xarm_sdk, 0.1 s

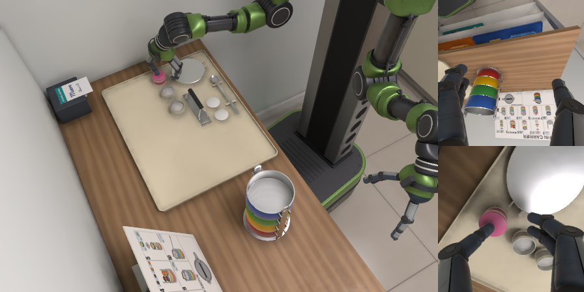R 451 -355 53, 0 -1 -100, -62 79 -1, 51, tips 0 -35 145, 12 33 147, -12 33 146. L 342 477 204, 38 -19 -91, 45 89 0, 126, tips 0 75 145, 12 -74 147, -12 -74 147. Base. Camera 879 571 1139, -30 -44 -85, -79 62 -4
right.set_servo_cartesian([451.1, -355.3, 53.3, -179.5, 0.0, -141.9])
right.set_gripper_position(342)
right.move_thumb(0.0, -34.9, 144.7)
right.move_index(11.5, 33.4, 146.8)
right.move_middle(-11.5, 32.6, 146.3)
left.set_servo_cartesian([342.1, 476.5, 203.7, 179.9, 25.0, 153.0])
left.set_gripper_position(850)
left.move_thumb(0.0, 75.2, 145.4)
left.move_index(11.5, -74.1, 146.5)
left.move_middle(-11.5, -74.1, 146.5)
base.move(0.0, 0.0, 0.0)

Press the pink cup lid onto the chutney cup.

right.set_servo_cartesian([449.3, -353.4, 42.4, -180.0, 0.0, -142.0])
right.move_thumb(0.0, -34.3, 144.9)
right.move_index(11.5, 33.8, 146.9)
right.move_middle(-11.5, 32.9, 146.3)
left.set_servo_cartesian([342.4, 476.5, 203.5, 179.9, 25.0, 153.0])
base.move(-0.1, 0.0, 0.0)
